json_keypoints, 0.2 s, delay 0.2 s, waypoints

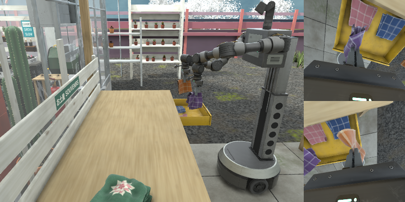R 641 -172 944, 0 0 -100, 1 -100 0, 3. L 596 105 916, 0 0 -100, 11 -99 0, 3. Base. Camera 1022 1750 1486, -4 -93 -36, -100 4 0
{"right": {"points": [641.4, -172.1, 1063.7, 640.9, -160.6, 943.7, 641.1, -183.6, 943.7]}, "left": {"points": [595.6, 104.8, 1036.1, 597.2, 93.5, 916.1, 594.8, 116.0, 916.1]}, "base": [0.0, 0.0, 0.000]}

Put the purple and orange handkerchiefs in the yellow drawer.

{"right": {"points": [641.0, -172.3, 1063.7, 640.5, -159.3, 943.7, 640.7, -185.1, 943.7]}, "left": {"points": [588.3, 82.3, 1021.1, 589.1, 70.5, 901.1, 587.2, 94.4, 901.1]}, "base": [-0.2, 0.0, -0.001]}
